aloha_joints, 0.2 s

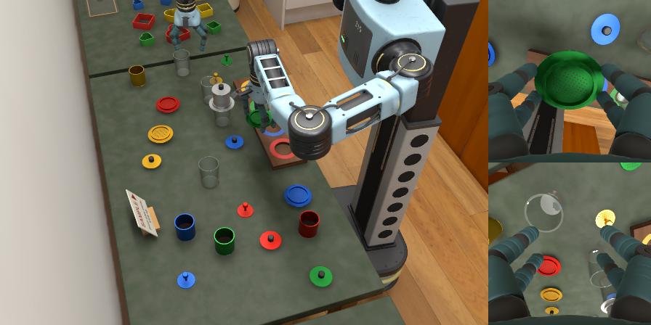R joints 94 59 -102 81 -86 82 35, 530 -370 145, 0 1 -100, -97 23 0, 66, tips 18 -41 131, 19 41 131, -19 42 131, -19 -41 131. L joints 82 26 -89 113 -98 91 18, 373 27 146, 0 1 -100, 36 -93 -1, 67, tips 19 41 131, 19 -42 131, -19 -42 131, -19 41 131. Torso joints 715. Base. Camera 610 1059 1128, -12 -66 -74, -98 18 0
[1.434, 0.449, -1.552, 1.974, -1.702, 1.587, 0.319, 0.60, 0.019, 0.041, 0.131, 0.019, -0.042, 0.131, -0.019, -0.042, 0.131, -0.019, 0.041, 0.131, 1.636, 1.023, -1.774, 1.411, -1.509, 1.426, 0.608, 0.59, 0.018, -0.041, 0.131, 0.019, 0.041, 0.131, -0.019, 0.042, 0.131, -0.019, -0.041, 0.131, 0.715, 0.000, 0.000, 0.000]

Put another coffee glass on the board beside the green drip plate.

[1.426, 0.202, -1.553, 1.849, -1.710, 1.596, 0.501, 0.47, 0.019, 0.038, 0.131, 0.019, -0.035, 0.131, -0.019, -0.036, 0.131, -0.019, 0.035, 0.131, 1.591, 0.951, -1.773, 1.221, -1.500, 1.393, 0.487, 0.59, 0.018, -0.041, 0.131, 0.019, 0.042, 0.131, -0.019, 0.042, 0.131, -0.019, -0.042, 0.131, 0.715, 0.000, 0.000, 0.000]
